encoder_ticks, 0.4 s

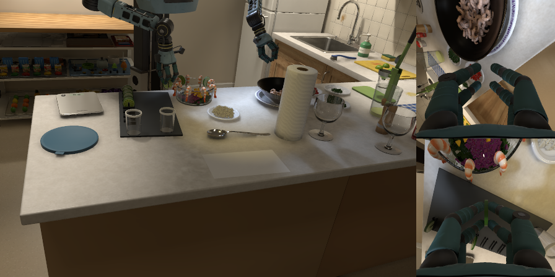R joints 56 73 -78 111 79 -70 43, 411 -303 1040, 1 12 -99, 99 -10 0, 2, tips 18 -8 131, 19 11 131, -19 10 131, -19 -9 131. L joints 70 70 -95 118 35 -59 76, 511 307 1075, 57 12 -81, -80 -13 -58, 15, tips 19 16 131, 19 -15 131, -19 -16 131, -19 15 131. Torso joints 914. Base. Camera 1552 -1268 1570, -59 65 -47, 70 70 9
2688,2877,1166,3306,2943,1247,2539,2,18,-8,131,19,11,131,-19,10,131,-19,-9,131,2840,2848,963,3387,2442,1371,2918,15,19,16,131,19,-15,131,-19,-16,131,-19,15,131,914,0,0,2048

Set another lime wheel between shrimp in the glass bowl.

2693,2765,1170,3286,2940,1222,2481,0,18,-5,130,19,6,129,-19,6,129,-19,-5,130,2840,2849,963,3389,2441,1371,2919,15,19,16,131,19,-16,131,-19,-16,131,-19,16,131,914,0,0,2048
